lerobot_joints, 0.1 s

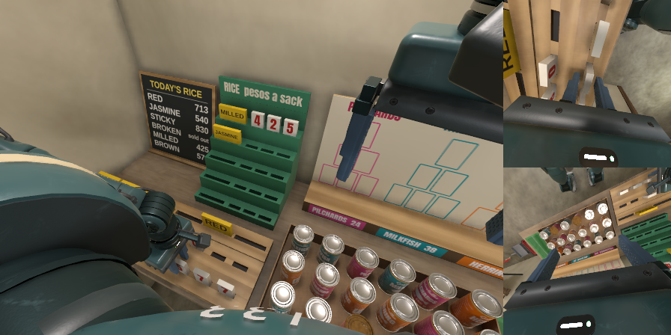R joints 123 16 -81 107 -54 96 -84, 288 3 471, 0 0 -100, 0 100 0, 110. L joints 28 89 -79 134 49 -57 157, 210 340 64, 0 0 -100, -99 -17 0, 28. Torso joints 491. Base. Head 34 43. Camera 98 47 624, 60 41 -68, 56 -83 0
{"right_j1.pos": 122.8, "right_j2.pos": 15.7, "right_j3.pos": -80.8, "right_j4.pos": 107.1, "right_j5.pos": -54.3, "right_j6.pos": 96.5, "right_j7.pos": -83.9, "right_grip.pos": 100, "left_j1.pos": 28.4, "left_j2.pos": 89.0, "left_j3.pos": -78.8, "left_j4.pos": 134.2, "left_j5.pos": 49.1, "left_j6.pos": -57.2, "left_j7.pos": 157.3, "left_grip.pos": 25, "t1.pos": 491.0, "forward.pos": 0.0, "left.pos": 0.0, "turn_left.pos": 0.0, "pan.pos": 34.3, "tilt.pos": 42.9}

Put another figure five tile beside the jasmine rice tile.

{"right_j1.pos": 122.8, "right_j2.pos": 15.7, "right_j3.pos": -80.8, "right_j4.pos": 107.1, "right_j5.pos": -54.3, "right_j6.pos": 96.5, "right_j7.pos": -83.9, "right_grip.pos": 100, "left_j1.pos": 28.4, "left_j2.pos": 89.0, "left_j3.pos": -78.8, "left_j4.pos": 134.2, "left_j5.pos": 49.1, "left_j6.pos": -57.2, "left_j7.pos": 157.3, "left_grip.pos": 5, "t1.pos": 491.0, "forward.pos": -0.1, "left.pos": 0.1, "turn_left.pos": 0.0, "pan.pos": 34.3, "tilt.pos": 42.9}
